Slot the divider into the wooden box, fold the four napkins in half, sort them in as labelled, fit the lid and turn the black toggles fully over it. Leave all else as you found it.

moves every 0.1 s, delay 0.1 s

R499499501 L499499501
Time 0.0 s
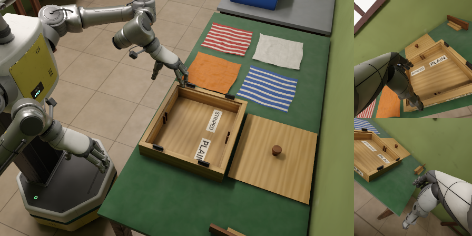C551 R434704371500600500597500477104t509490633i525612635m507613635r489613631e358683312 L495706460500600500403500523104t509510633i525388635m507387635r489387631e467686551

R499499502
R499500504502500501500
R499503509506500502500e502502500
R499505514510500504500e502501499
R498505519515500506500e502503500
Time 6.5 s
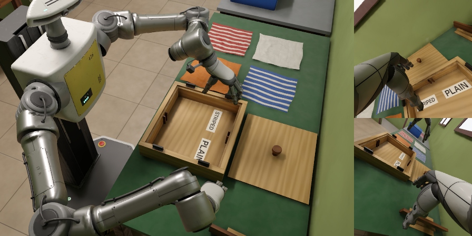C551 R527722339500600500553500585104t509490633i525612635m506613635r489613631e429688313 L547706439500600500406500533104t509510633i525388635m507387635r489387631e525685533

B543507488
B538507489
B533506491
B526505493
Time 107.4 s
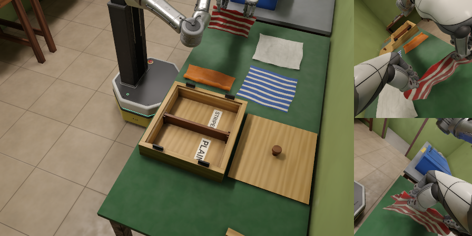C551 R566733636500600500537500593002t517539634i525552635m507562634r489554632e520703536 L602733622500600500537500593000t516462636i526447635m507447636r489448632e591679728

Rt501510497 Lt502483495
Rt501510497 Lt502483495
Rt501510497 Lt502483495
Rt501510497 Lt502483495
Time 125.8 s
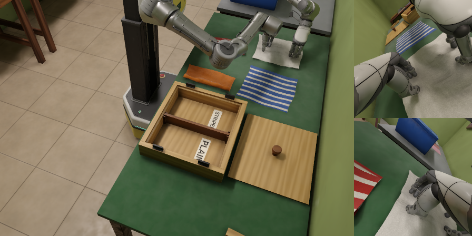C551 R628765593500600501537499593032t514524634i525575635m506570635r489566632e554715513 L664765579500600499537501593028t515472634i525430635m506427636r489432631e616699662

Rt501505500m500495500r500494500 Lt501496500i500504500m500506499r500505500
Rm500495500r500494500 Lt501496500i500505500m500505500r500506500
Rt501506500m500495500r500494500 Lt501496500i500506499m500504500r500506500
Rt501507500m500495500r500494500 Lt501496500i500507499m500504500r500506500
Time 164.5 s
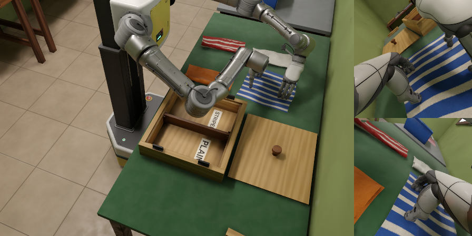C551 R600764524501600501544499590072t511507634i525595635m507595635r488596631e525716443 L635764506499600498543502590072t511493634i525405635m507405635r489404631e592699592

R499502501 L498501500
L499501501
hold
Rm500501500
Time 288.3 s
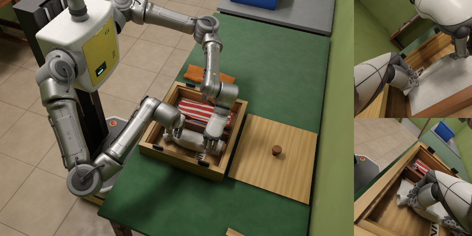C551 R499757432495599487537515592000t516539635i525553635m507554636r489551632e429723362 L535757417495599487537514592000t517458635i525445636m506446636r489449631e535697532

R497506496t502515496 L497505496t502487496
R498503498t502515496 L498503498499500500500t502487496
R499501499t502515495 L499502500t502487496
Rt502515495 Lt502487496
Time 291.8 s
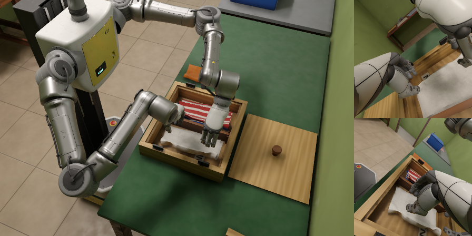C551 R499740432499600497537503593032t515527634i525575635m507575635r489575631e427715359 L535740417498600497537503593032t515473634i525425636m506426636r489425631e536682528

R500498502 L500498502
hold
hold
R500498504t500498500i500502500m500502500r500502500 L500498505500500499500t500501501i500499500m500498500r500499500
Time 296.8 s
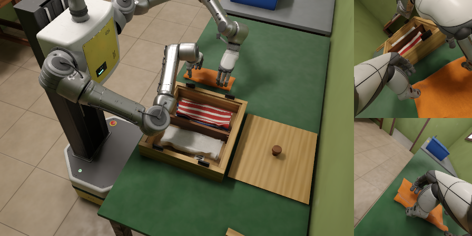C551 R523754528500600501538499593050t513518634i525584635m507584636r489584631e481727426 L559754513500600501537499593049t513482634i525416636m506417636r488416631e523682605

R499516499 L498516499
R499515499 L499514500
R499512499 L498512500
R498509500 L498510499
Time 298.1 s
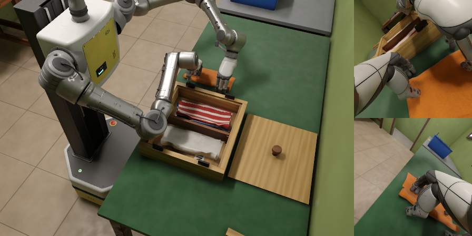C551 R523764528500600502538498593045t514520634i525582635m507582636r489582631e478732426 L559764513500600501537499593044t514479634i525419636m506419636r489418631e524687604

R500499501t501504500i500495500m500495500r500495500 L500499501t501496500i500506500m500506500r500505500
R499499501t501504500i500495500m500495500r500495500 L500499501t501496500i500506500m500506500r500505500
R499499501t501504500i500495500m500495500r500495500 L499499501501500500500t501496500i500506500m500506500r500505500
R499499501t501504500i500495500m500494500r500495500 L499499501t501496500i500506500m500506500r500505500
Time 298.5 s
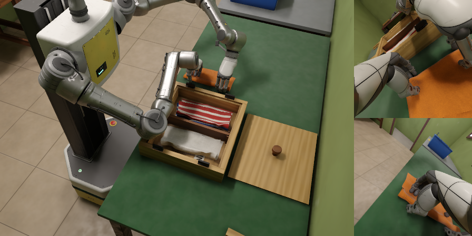C551 R524764529500600502538498593033t515526634i525575635m507575636r489576631e478732427 L559764514500600501537499593030t515473634i525427636m506427636r489425631e524687604

R499498502t501504500i500495500m500494500r500495500 L500498501t501496500i500506500m500506500r500505500
Rt501504500i500495500m500494500r500495500 L500498501t501496500i500506500m500506500r500505500
R500499501t501504500i500495500m500494500r500495500 L499499501t501496500i500506500m500506500r500505500
R500500501t501504500i500495500m500494500r500495500 L499499501t501496500i500507499m500506499r500505500
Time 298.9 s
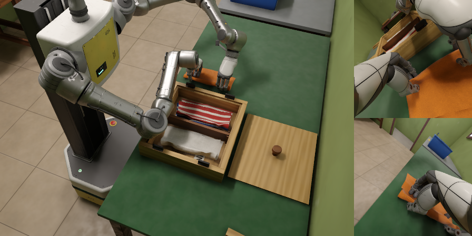C551 R524764530500600502538498593021t515531634i525569635m507567636r489569631e478732428 L559764515500600502537498593018t515468634i525434636m506435636r489431631e524687604

R500499501t501504500i500495500m500494500r500495500 L500499501t501496500i500507499m500506499r500505500
R499499501t501504500i500495500m500494500r500495500 L500499502t501496500i500506500m500505500r500505500
R499499501t501504500i500495500m500494500r500495500 Lt501496500i499505500m500504500r500505500
Rt501504500i500495500m500494499r500495500 Lt501496500i499505500m500505500r500505500
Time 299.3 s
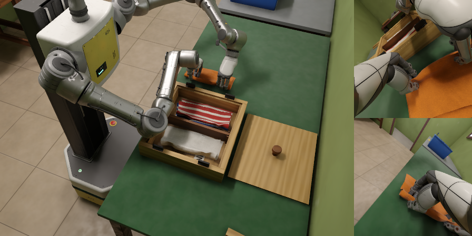C551 R524764530500600502538498593009t516536634i525563636m507560636r489563631e479732428 L560764516500600502537498593005t516463634i525442636m506442635r489437631e523687604

Rt501504500i500494500m500494499r500495500 Lt501496500i500506499m500505500r500505500
Rt501504500i500494500m500494500r500494500 Lt501495500i500505499m500505500r500505500
Rt501505500i500494499r500494500 Lt501494500m500504500r500505500
Rt501506500i500494499r500495500 Lt501495500m500504499r500505500
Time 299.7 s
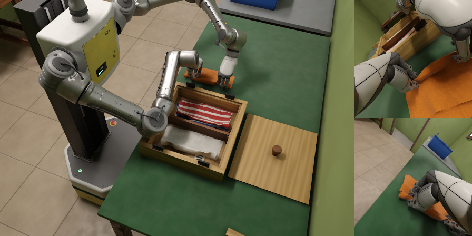C551 R524764530500600502538498593000t517539635i525556636m507554636r489556632e479732428 L560764516500600502537498593000t516462635i525446636m506445637r489444631e523687604

Rt501504499i499498499 Lt501492498i499504499m500504498r500504500
Rt501509497i498495498m499495497 Lt502487496i498507497m500506497
Rt502513496i498493498m499493497 Lt502485495i498508497m500507497
Rt502514496i498492498 Lt502486496
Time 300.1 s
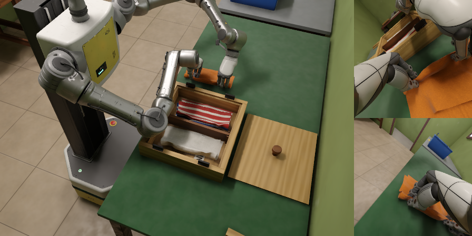C551 R524764530500600502538498593000t517539635i525555636m507554637r489552632e479732428 L560764516500600502537498593000t517461635i526446636m507445637r489448632e523687604

Rt502514496 Lt502486496
Rt502515496 Lt502486495
Rt502515496 Lt502485495
R499499500t502515495 L499498500t502485495
R499498500t502515495i499494498 L499496500499500500500t502485495e501496499
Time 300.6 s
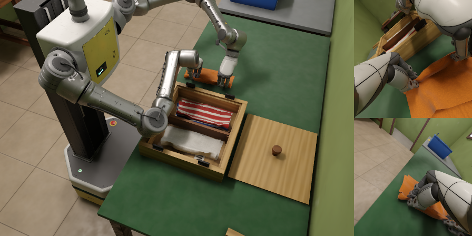C551 R524764530500600502538498593000t516538636i525553635m507554637r489552632e479732428 L560764516500600502537498593000t517461635i526447635m508446637r489449632e523687604

R499495500499500500500t502515495 L499493501t502485495e500497500
R499490501t502516496 L499489501499501500500t502485495e499498502
R500486502499500500500t502515495 L500486502499501500500t502485495e500494501
R500484502t502515495 L501483503t502485495e500493502
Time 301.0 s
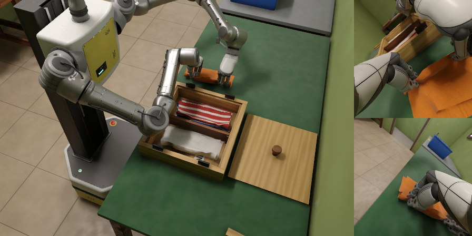C551 R524761531500600501538499593000t516538636i525552635m507554637r489552632e480730429 L560761516500600500537500593000t517461635i526447635m508446637r489449632e523685605

R501482503t502516495 L501481503t502485495
R501481503t502516495 L501481503t502485495
R500480502t502516495 L501481503t502485495
R500481501t502516495 L501480502t502485495
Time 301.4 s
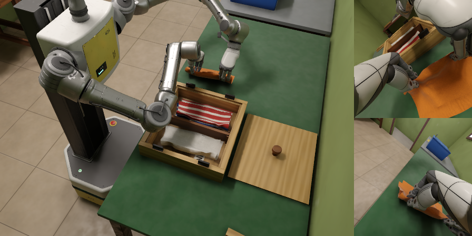C551 R525754532500600500538500593000t516538635i525552635m507554637r489552632e482726431 L561753518500600500538500593000t517461635i526448635m508446637r489449632e522682606

R501481501t502516495 L501481501t502485496
R501481501t502516495 L501481501t502485496
R500481501t502516495 L501481501t502485495
R500481500t502516495 L501481500t502485495
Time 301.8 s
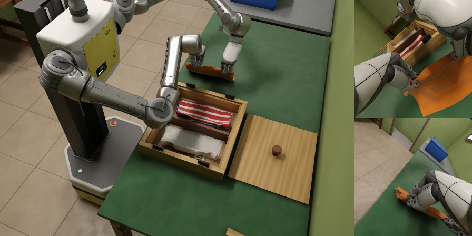C551 R526746533500600500538500593000t516538635i525552635m507554637r489552632e485721431 L562745518500600500538500593000t517461635i526447635m508446637r489449632e521679607

R500483500t502516495 L501483500t502485495
R501486499t502516495 L500486500t502485495
R500490499t502516495 L500490499t502485495
R500494499t502516495 L500494499t502485495
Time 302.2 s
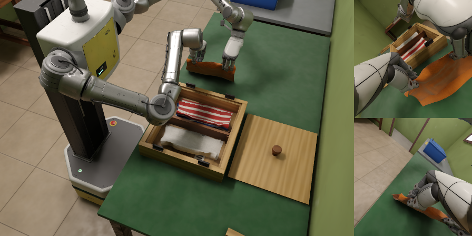C551 R527739533500600500538500593000t516538635i525552635m507554637r489552632e486717432 L563739519500600500538500593000t517461635i526448635m508446637r489449632e521676608

R499497500t502516495 L499497499t502485495
Rt502516495 Lt502485495
Rt502516495 Lt502485495
Rt502516495 Lt502485496
Rt502516495 Lt502485496
R499499499t502516495 Lt502485495
R499496499t502516495 L499496499t502485495
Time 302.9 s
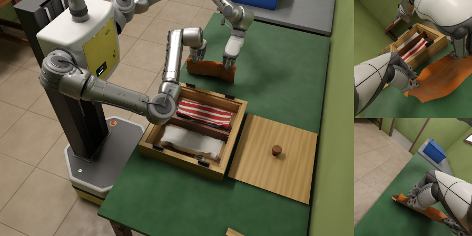C551 R527738533500600500538500593000t516538635i525552635m507554637r489552632e487716432 L563738519500600500538500593000t516461635i526447635m508446637r489449632e521676607

R499493499t502516495 L499492499t502485495
R500487499t502516495 L500486499t502485495e501492497
R501480498t502516495 L501480498t502485495e501492497
R501474496500499500500t502516495 L501474496t502485495e502493496
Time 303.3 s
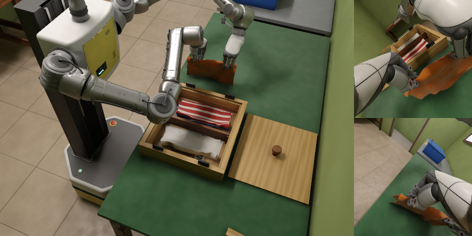C551 R527736533500600500538500593000t516538635i525552635m507554637r489552632e487715432 L563735518500600500538500593000t516461635i526448635m508446637r489449632e521674607

R501470494t502516495e507476496 L501471494t502485495e504492494
R501471492t502516495e507469490 L501471492t502485496e504491491
R501473490t502516495e506472491 L501473490500499500500t502485496
R500476486t502516495e502482489 L500476485t502485495
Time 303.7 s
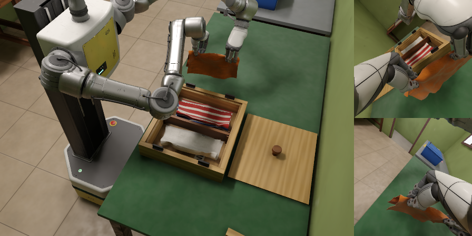C551 R528724530500600500537500593000t516538635i525552635m507554637r489552632e490704430 L564724516500600500538500593000t516461635i526448635m508446637r489449632e522670605

R499478481t502516495e500482483 L499478481t502485495
R498480475t502516495e498476473 L497481475t502485495
R496482469t502516495e496480471 L496482469t502485495
R494485466t502516495 L494485466t502485495
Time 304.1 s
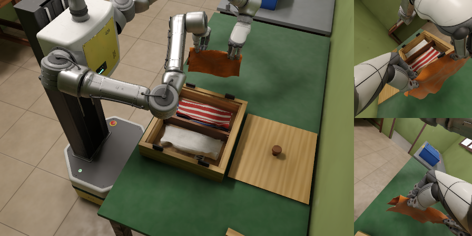C551 R529715523500600500537500593000t516538635i525552635m507554637r489552632e490695422 L564715508500600500537500593000t516461635i526448635m508446637r489449632e525667600

R493489466t502516495 L493488466t502485495
R493493468t502516495 L493493468t502485495
R492496470t502516495 L492496470t502485495
R491497470t502516495 L491497470t502485496
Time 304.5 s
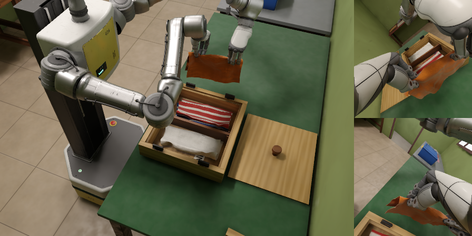C551 R526710508500600501537499593000t516538635i525552635m507554637r489552632e487693409 L562710494500600500537500593000t516461635i526448635m508446637r489449632e529666590

R490498469t502516495 L490498470t502485496e508499478
R490498469t502516495 L489498469t502485495e508497476
R489498469t502516495 L488498469t502485495
R489498469t502516495 L488498469t502485495
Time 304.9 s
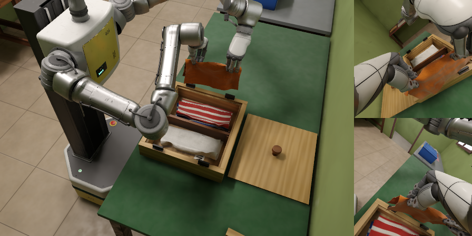C551 R523709495500600500537499593000t516538635i525552635m507554637r489552632e481694398 L559709481500600500537500593000t517461635i526447635m508446637r489449632e533665581

R489499469t502516495 L488498469t502485495
R488499469t502516495 L488498469t502485495
R487499469t502516495 L487499469t502485495
R487499469t502516495 L487499469t502485495e504498474
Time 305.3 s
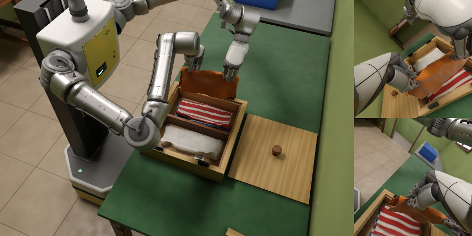C551 R518709482500600501537499593000t516538635i525552635m507554637r489552632e474696387 L554709468500600500537500593000t516461635i526448635m508446637r489449632e535665571

R488499469t502516495 L487499469t502485495
R488499469t502516495 L488498469t502485496
R488499470t502516495 L488498469t502485496
R488499470t502516495 L488500470t502485496
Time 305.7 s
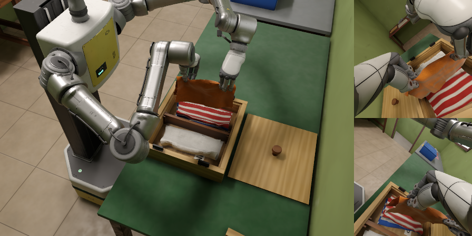C551 R513709468500600500537499593000t516538635i525552635m507554637r489552632e465697377 L549709454500600500537500593000t516461635i526448635m508446637r489449632e537664560

R488500470t502516495 L488501471t502485495e500499473
R488501471t502516495 L488501471t502485495
R488502471t502516495 L488501471t502485495
R488503471t502516495 L487502471t502485495
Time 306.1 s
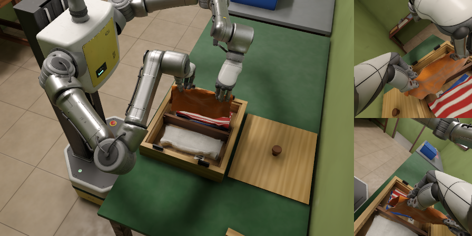C551 R508709455500600501537499593000t516538635i525552635m507554637r489552632e455697368 L544709441500600500537500593000t517461635i526447635m508446637r489449632e537663548

R488504472t502516495 L488503473t502485495
R489503477t502516495 L489503477t502485495
R491502482t502516495 L491502481t502485495
R494501488t502516495 L493501487t502485495
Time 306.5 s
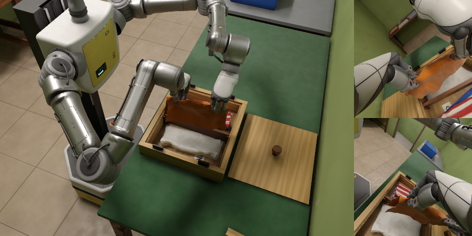C551 R504711443500600501537499593000t516538635i525552635m507554637r489552632e443698361 L540711429500600500537500593000t516461635i526448635m508446637r489449632e536664537

R496500492t502516495 L496501493t502485495e498498490
Rt502516495 L498500498t502485495e499499495
Rt502516495 Lt502485496
Rt502516495 L499499502t502485496
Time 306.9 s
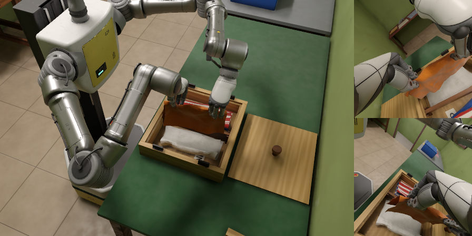C551 R502712438500600501537499593000t516538635i525552635m507554637r489552632e439698359 L538712424500600500537500593000t516461635i526448635m508446637r489449632e535664533

Rt502516495 Lt502485496
Rt502516495 Lt502485495
Rt502516495 Lt502485495
Rt502516495 L499499502t502485495
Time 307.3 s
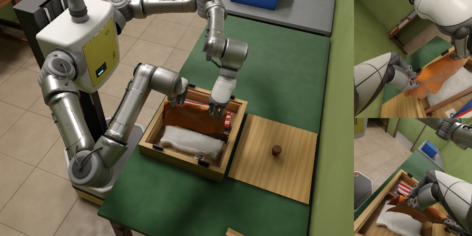C551 R502712439500600500537500593000t516538635i525552635m507554637r489552632e439698359 L538712424500600500537500593000t517461635i526447635m508446637r489449632e535664533

R500499503t502516495 L500499503t502485495
Rt502516495 L500498503t502485495
Rt502516495 Lt502485495
Rt502516495 Lt502485495
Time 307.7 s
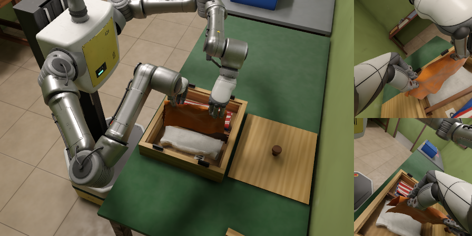C551 R502712439500600500537500593000t516538635i525552635m507554637r489552632e440698359 L538712425500600500537500593000t516461635i526448635m508446637r489449632e535664534

Rt502516495 Lt502485495
Rt502516495 Lt502485495
Rt502516495 Lt502485495
Rt502516495 Lt502485496
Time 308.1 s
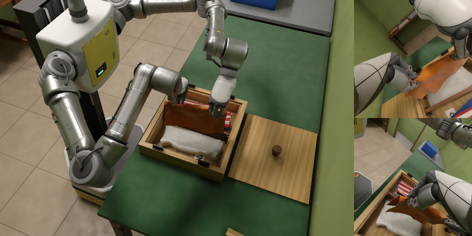C551 R502712439500600500537500593000t516538635i525552635m507554637r489552632e440698359 L538711425500600500537500593000t516461635i526448635m508446637r489449632e535664534

Rt502516495 Lt502485496
Rt502516495 Lt502485496
Rt502516495 Lt502485495
Rt502516495 Lt502485495
Rt502516495 Lt502485495
R499500501t502516495 L499500501t502485495
R499501502t502516495 L499501501t502485495
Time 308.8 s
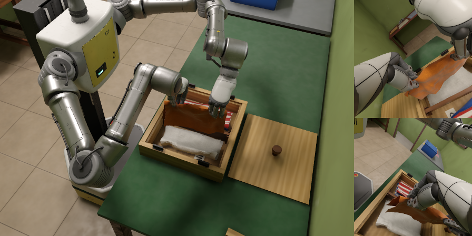C551 R502712439500600500537500593000t516538635i525552635m507554637r489552632e440698359 L538711425500600500537500593000t517461635i526448635m508446637r489449632e535664534

R500504503t502516495 L498504500t502485495
R500506504t502516495 L497507499t502485495
R501509504t502516495 L498510499t502485495
R501512505499501499500t502516495 L498512499500501500500t502485495
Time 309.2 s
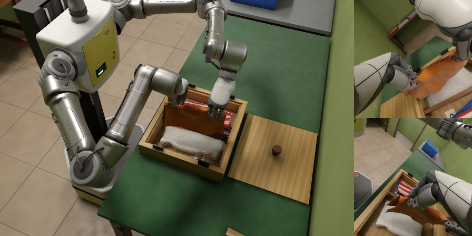C551 R502714440500600500537500593000t516538635i525552635m507554637r489552632e440700359 L537714424500600500537500593000t516461635i526448635m508446637r489449632e535665533

R501515505t502516495 L498514499t502485495
R501516505t502516495 L498516500t502485496
R500516504t502516495 L499516501t502485496
R500516504t502516495 L500517503t502485496
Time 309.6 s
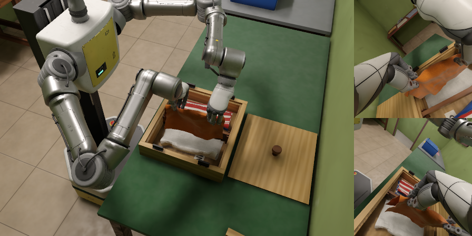C551 R503721441500600500538500593000t516538635i525552635m507554637r489552632e440704360 L537721423500600500538500593000t516461635i526448635m508446637r489449632e536669532

R500516504t502516495 L500516504t502485495e501508501
R501514505t502516495 L500513504t502485495
R502510508t502516495 L501510507t502485495
R504507513t502516495 L503508512t502485495
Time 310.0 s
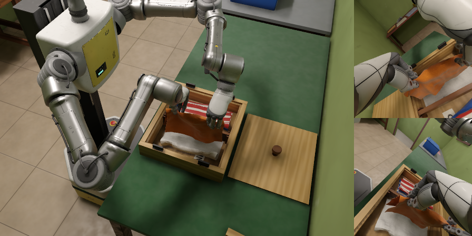C551 R504728443500600500537500593000t516538635i525552635m507554637r489552632e439708361 L537727424500600500538500593000t516461635i526448635m508446637r489449632e536672533

R506505517t502516495 L505505516t502485495
R507505520t502516495 L507504518t502485495
R505505518t502516495 L506505516t502485495
R503506512t502516495 L503507512t502485495
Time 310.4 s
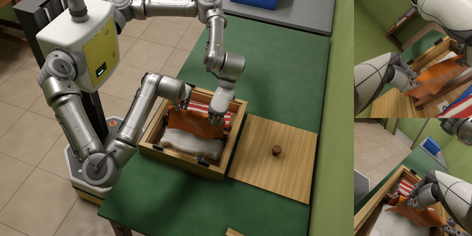C551 R506730450500600499537500593000t516538635i525552635m507554637r489552632e444711365 L540730431500600500538500593000t516461635i526448635m508446637r489449632e538674539

R500508504t502516495 L500508505t502485495
R497510497t502516495 L498509500t502485496
R495508490t502516495 L497508495t502485496
R493505485t502516495 L495506490t502485495
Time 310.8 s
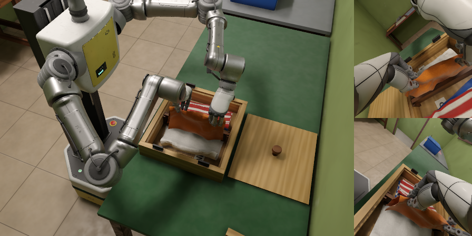C551 R506734450500600499538500593000t516538635i525552635m507554637r489552632e445713366 L540734432500600500538500593000t516461635i526448635m508446637r489449632e538677541

R492503482t502516495 L494504488t502485495e498503486
R492503482t502516495 L494502488499500500500t502485495e498500486
R494503487499500501500t502516495 L495501491t502485495e498501491
R496503494t502516495 L497503496499500500500t502485495e499505495
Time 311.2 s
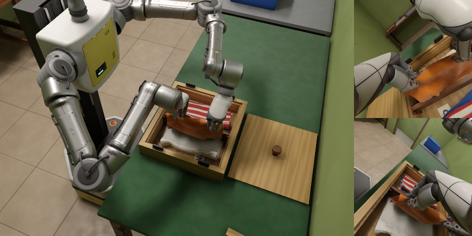C551 R504736443501600500538500593000t516538635i525552635m507554637r489552632e437713362 L538736427500600500538501593000t516461635i526448635m508446637r489449632e537677536

R500503501498500501500t502516495 L500503503498500500500t502485495
R503504509t502516495 L502504509t502485495
R504504514498500500500t502516495 L504504512t502485495
R504504514t502516495 L504504513499500501500t502485496
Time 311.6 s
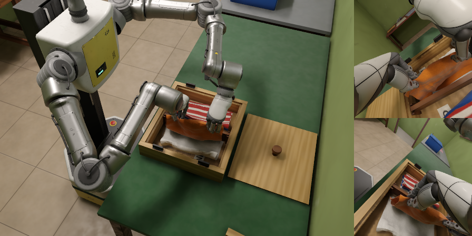C551 R504738444499600498537503593000t516538635i525552635m507554637r489552632e438714362 L539738428500600498538502593000t516461635i526448635m508446637r489449632e538679537

R503503512t502516495 L503502511t502485496
R503501509t502516495 L502501508499500500500t502485496
R501500506t502516495 L501500505t502485495
Rt502516495 Lt502485495
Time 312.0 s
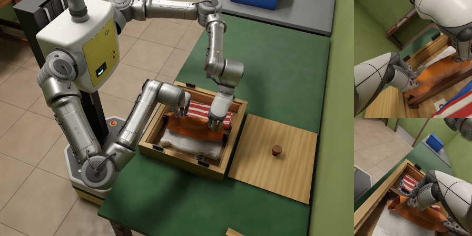C551 R506740448499600497537503593000t516538635i525552635m507554637r489552632e442715365 L540740432499600497538504593000t516461635i526447635m508446637r489449632e538680541

Rt502516495 L499499501t502485495
Rt502516495 Lt502485495
Rt502516495 Lt502485495
Rt502516495 Lt502485495
R500498502t502516495 Lt502485495
R501497503t502516495 L499497501t502485495
R502496506500500501500t502516495 L500496502t502485495
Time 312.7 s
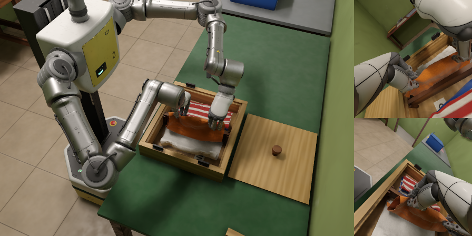C551 R506739448500600497537503593000t516538635i525552635m507554637r489552632e442715365 L540740432499600497538504593000t516461635i526448635m508446637r489449632e538680542

R502495509t502516495 L500495502500499500500t502485496
R503495510t502516495 L500495502t502485496
R503496510t502516495 L500495502t502485495
R502500508t502516495 L500499502t502485495
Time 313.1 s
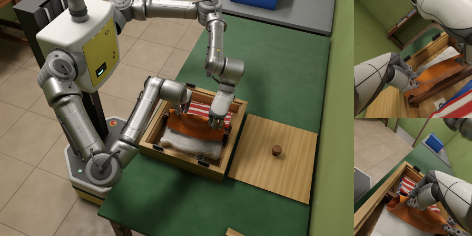C551 R507738451499600497537504593000t516538635i525552635m507554637r489552632e446715367 L541738432499600497537503593000t516461635i526448635m508446637r489449632e538680542

R501504505t502516495 L499504501t502485495
R499506500t502516495 L498506500t502485495
R497504494499500500500t502516495 L498504498t502485495
R494502489t502516495 L497502496499500500500t502485495
